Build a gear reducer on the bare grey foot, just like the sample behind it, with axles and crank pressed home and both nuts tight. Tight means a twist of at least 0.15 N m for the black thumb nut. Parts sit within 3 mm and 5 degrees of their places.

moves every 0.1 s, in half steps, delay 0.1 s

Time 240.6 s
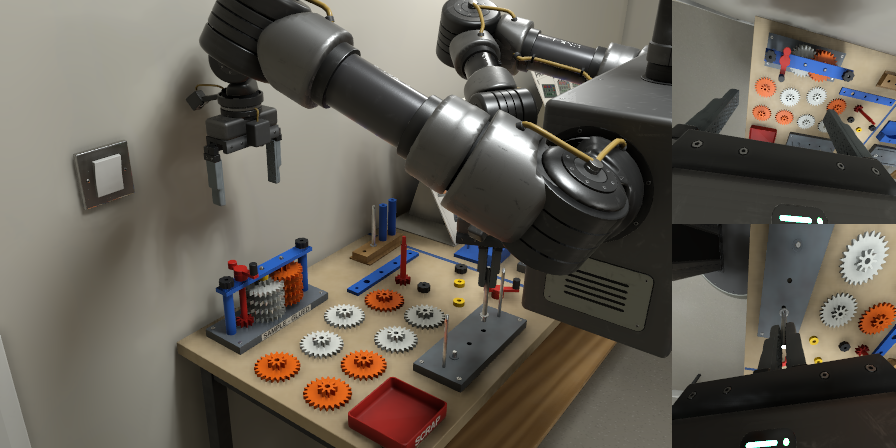C525 R562643494501600504403500524007e556547546 L463601498500600500563500578110e478527439

hold
hold
hold
R501510497
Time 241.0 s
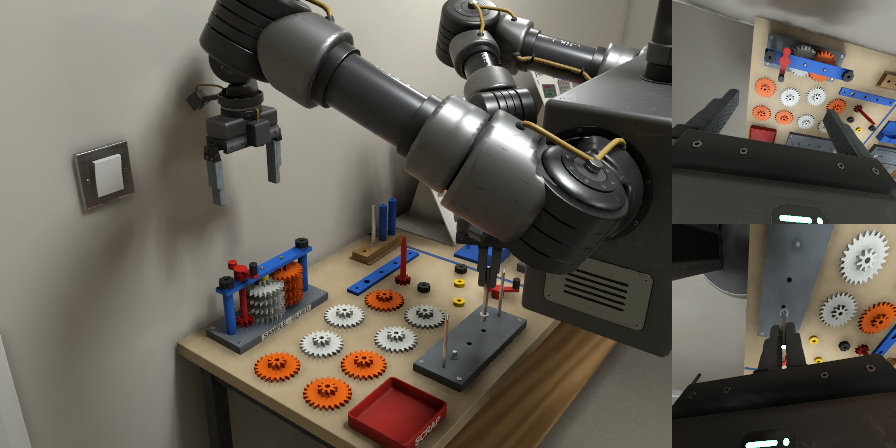C525 R562643495501600504403500524007e556547546 L463601498500600500563500578110e478527439

R501520497e493512492
R500524500
R500520500
R500512500
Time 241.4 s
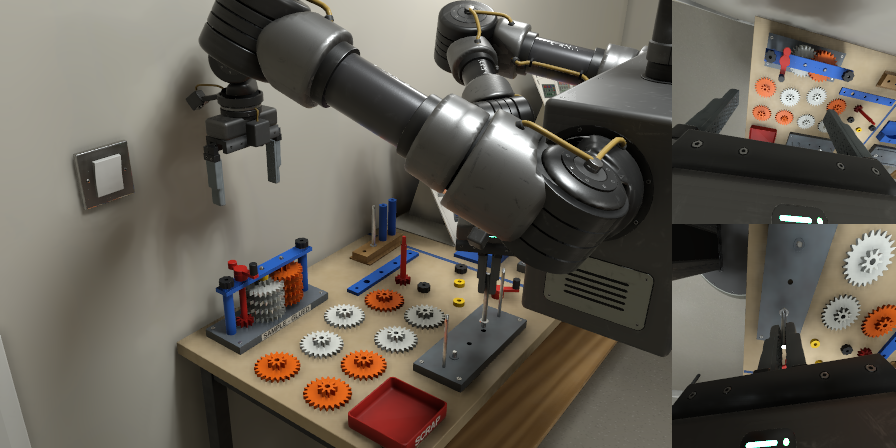C525 R562646494501600504403500524007e555549545 L463601498500600500563500578110e478527439

hold
hold
hold
R500504500
R500510500
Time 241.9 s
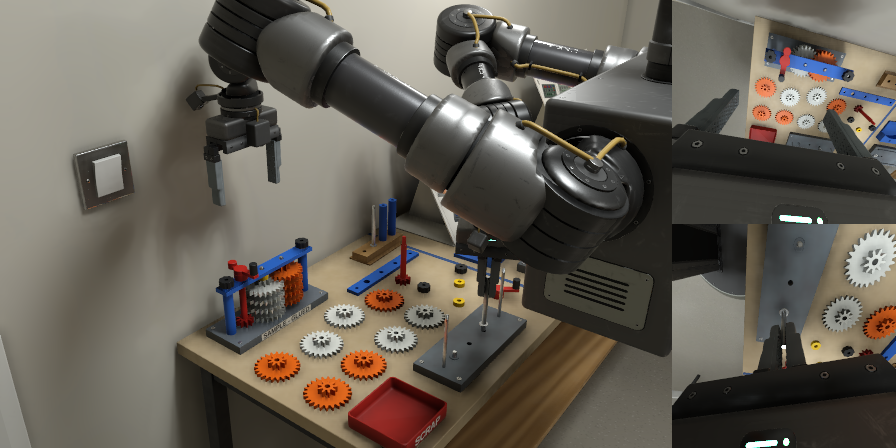C525 R562647494501600504403500524007e554551545 L463601498500600500563500578110e478527439

R500514500
R500512500
R500514500
R501514502500500500500
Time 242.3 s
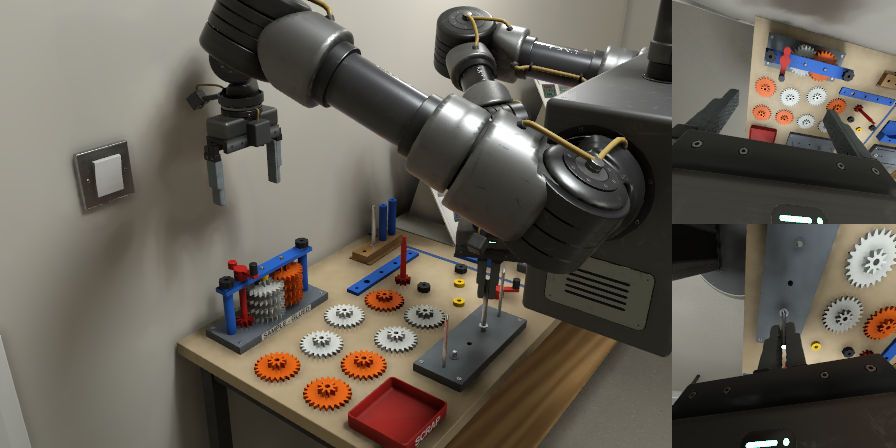C525 R562648494501600504403500524007e554551545 L463601498500600500563500578110e478527439

hold
hold
hold
R501516502
R501518502
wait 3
R501520502
R501522502
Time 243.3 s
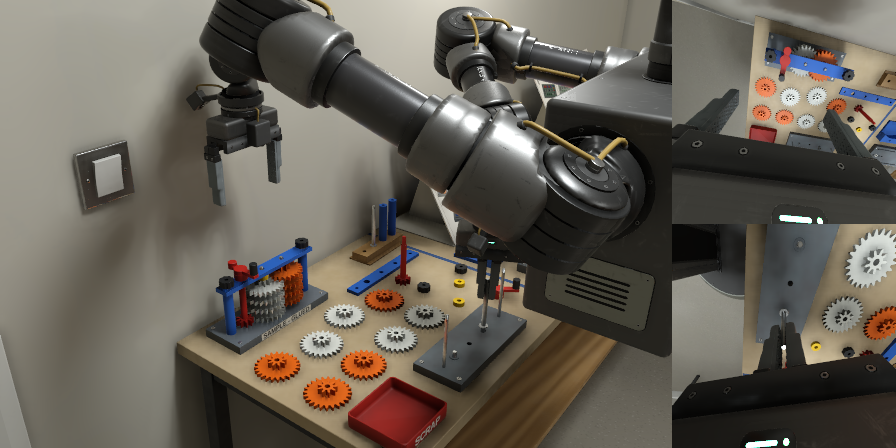C525 R562648494501600504403500524007e554552545 L463601498500600500563500578110e478527439

hold
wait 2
R501520502
R501522502
R501522502
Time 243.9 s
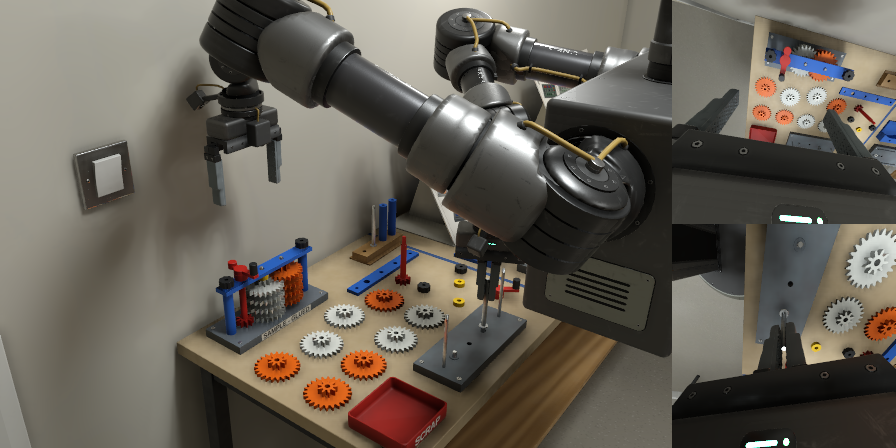C525 R562649494501600504403500524007e554552544 L463601498500600500563500578110e478527439

hold
hold
R501510502
R501502504
R501494504498500501500
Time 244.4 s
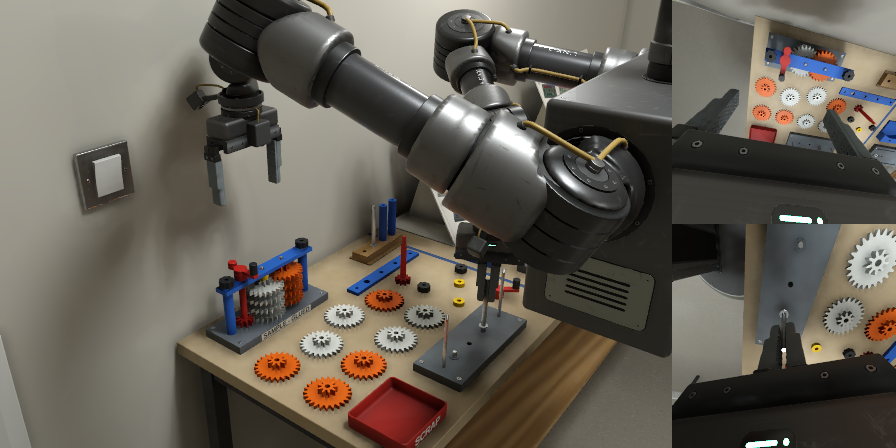C525 R562649494501600504403500524007e554553544 L463601498500600500563500578110e478527439

R504486505498500501500
R504482507496500501500
R505486509494500502500
R504492505
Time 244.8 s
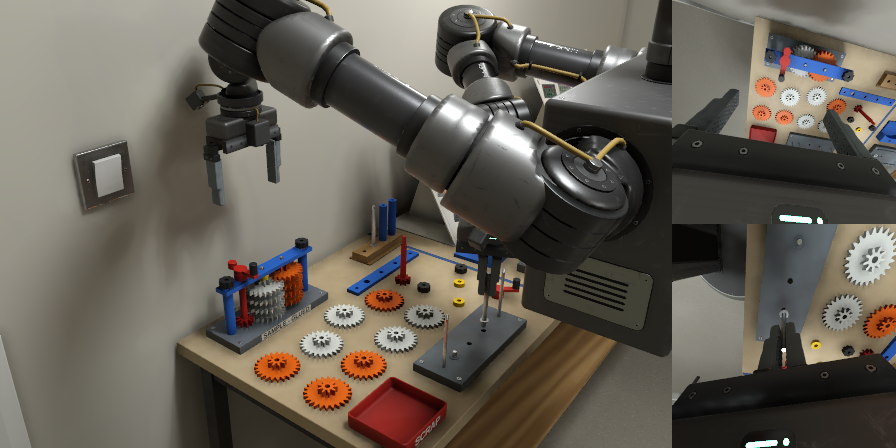C525 R563647495500600502403500524007e555551547 L463601498500600500563500578110e478527439

hold
R500500500
hold
R500500500
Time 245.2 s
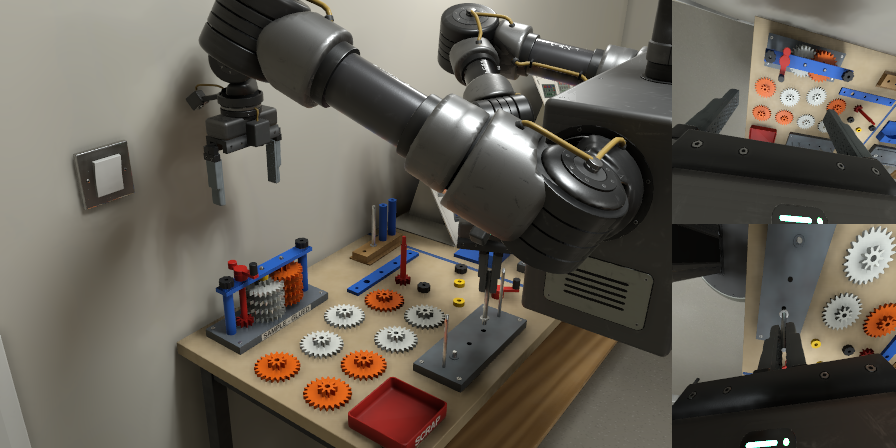C525 R563646496500600501403500524007e557550549 L463601498500600500563500578110e478527439

hold
hold
R500510500
R500520500
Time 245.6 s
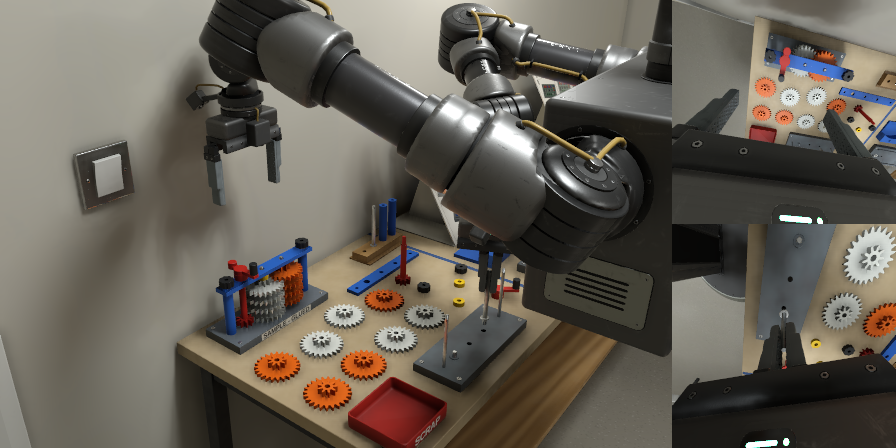C525 R563646496500600501403500524007e557550549 L463601498500600500563500578110e478527439

R500524500
R500522500
hold
R501508502500500500500
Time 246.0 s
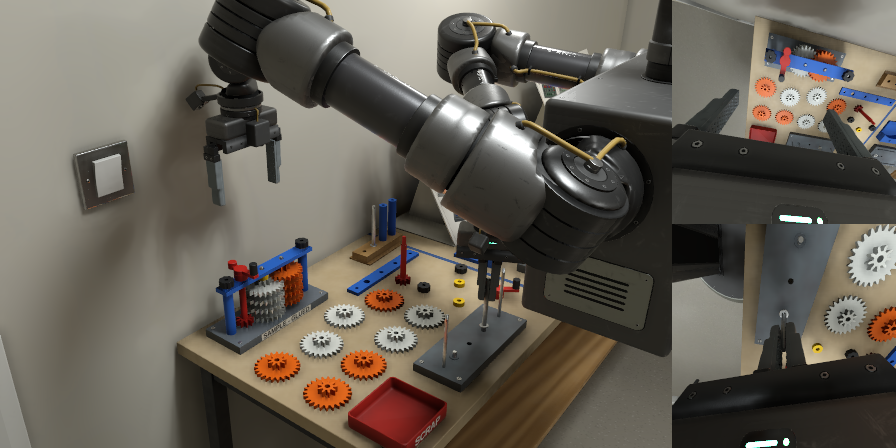C525 R563651496500600500403500524007e556555549 L463601498500600500563500578110e478527439

hold
hold
hold
R500504500
R500510500
